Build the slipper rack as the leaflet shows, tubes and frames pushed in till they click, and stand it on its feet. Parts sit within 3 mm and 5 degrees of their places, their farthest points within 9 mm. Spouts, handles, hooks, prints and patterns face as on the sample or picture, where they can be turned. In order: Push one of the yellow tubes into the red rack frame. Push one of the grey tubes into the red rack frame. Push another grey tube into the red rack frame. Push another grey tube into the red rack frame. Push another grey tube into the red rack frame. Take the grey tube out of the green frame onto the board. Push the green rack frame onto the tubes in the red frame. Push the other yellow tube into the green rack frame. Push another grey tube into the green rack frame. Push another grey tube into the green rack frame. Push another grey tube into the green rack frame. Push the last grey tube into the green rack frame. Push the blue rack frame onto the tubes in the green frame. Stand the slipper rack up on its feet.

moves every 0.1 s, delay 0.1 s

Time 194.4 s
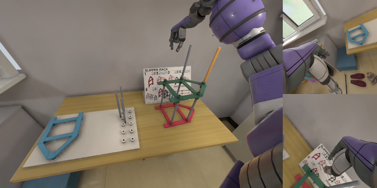C538 R540534386499600504447496585011t515529624i515566625m506543574r490540566e587528313 L373556209500600501556500417096t515512623i521394624m504394625r487393622e409563147 E466538

R454528478499489501500
R453528478499489500500e496507503
R454527479500490500500e493505505
R455526479500490500500e491506506
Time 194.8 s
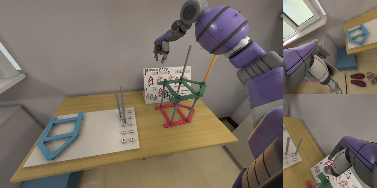C538 R521545376498600503435497576011t515529624i515566625m506543574r490540566e587532314 L373555209500600501556500417096t515512623i521394624m504394625r487393622e409563147 E466538

R454527479499489501500
R454528479499490501500
R455527479500491500500
R454527478500491500500
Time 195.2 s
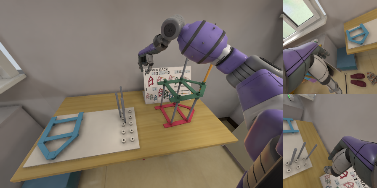C538 R499558367498600502424497564011t515529624i515566625m506543574r490540566e580537318 L373556209500600501556500417096t515512623i521394624m504394625r487393622e409564147 E466538

R455527479500492500500
R456530480500494500500e477511510
R459532481500495500500
R467534484
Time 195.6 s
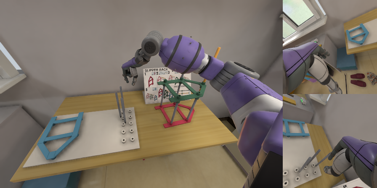C538 R481570358498600502417497556011t515529624i515566625m506543574r490540566e570542322 L373556209500600500556500417096t515512623i521394624m504394625r487393622e409563147 E466538

R477534489
R488528494
R495518498500500501500
R499509500
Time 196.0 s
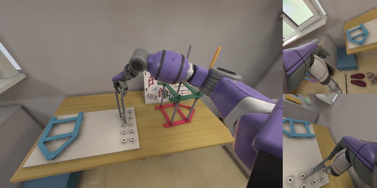C538 R472582354498600502416497554011t515529624i515566625m506543574r490540566e566547323 L373555209500600501556500417096t515512623i521394624m504394625r487393622e409563147 E466538

hold
R501501500
hold
hold
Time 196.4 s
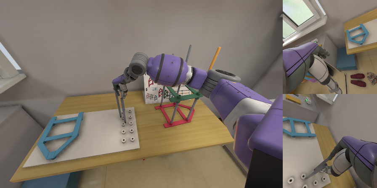C538 R472584354497600502416497554011t515529624i515566625m506543574r490540566e566547323 L373555209500600501556500417096t515512623i521394624m504394625r487393622e409563147 E466538

hold
R500503500
R500507500500500501500
R500513500
R500515501
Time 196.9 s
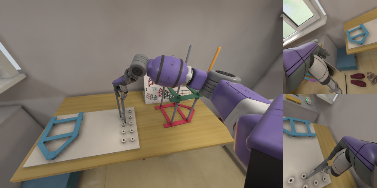C538 R472586354497600502416496554011t515529624i515566625m506543574r490540566e566548322 L373555209500600501556500417096t515512623i521394624m504394625r487393622e409563147 E466538

R501514501
R500510500
hold
hold
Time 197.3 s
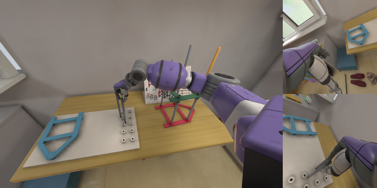C538 R472591354496600502416496554011t515529624i515566625m506543574r490540566e567550322 L373555209500600501556500417096t515512623i521394624m504394625r487393622e409563147 E466538

R500500500
hold
Rt500502500i500497500
Rt500504500i500495500
hold
Rt500503500i501495500
Rt500503500i501495500
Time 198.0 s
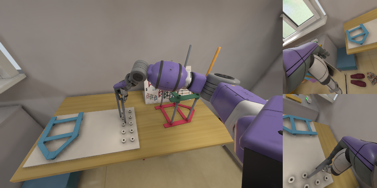C538 R472591354496600502416496554005t515532624i515562625m506543574r490540566e567550322 L373555209500600501556500417096t515512623i521394624m504394625r487393622e409563147 E466538

Rt500503500i501495500
Rt499500500i500498499
Rt500504499i500495498m500500499r500500499
Rt501509497i501491497m500500497r500500497
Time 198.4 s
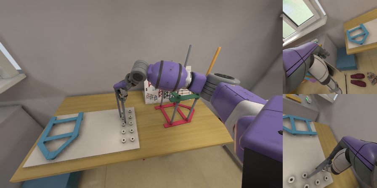C538 R472591354496600502416496554003t515533624i516558626m506543574r490540566e567550322 L373555209500600501556500417096t515512623i521394624m504394625r487393622e409563147 E466538

Rt502512496i502490496
R500499500m500500497r500500497
R500494500t501511497i502490497m500500497r500500497
R500487500m500500497
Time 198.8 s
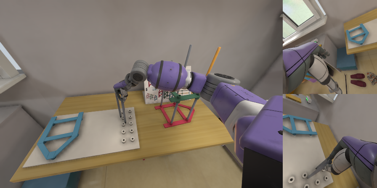C538 R472591354496600502416496554001t515534624i516558625m506543571r490540562e567550322 L373555209500600501556500417096t515512623i521394624m504394625r487393622e409563147 E466538

R501476500m500500497r500500497
R503467500
R512458502i501489496m500500497r500501497
R522456502500502500500e515479498
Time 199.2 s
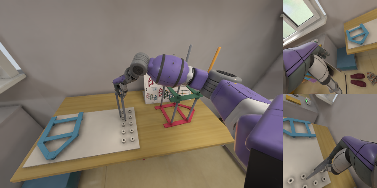C538 R473580354496600502416496554001t515534624i517558626m506544567r490540559e568545322 L373555209500600501556500417096t515512623i521394624m504394625r487393622e409563147 E466538

R533458503500504500500m500500497r500501498e525478493
R541464504500506499500
R545469504500507499500t501509497i501491497m500501498r500501499
R546471504500508500500t501508498i501492498
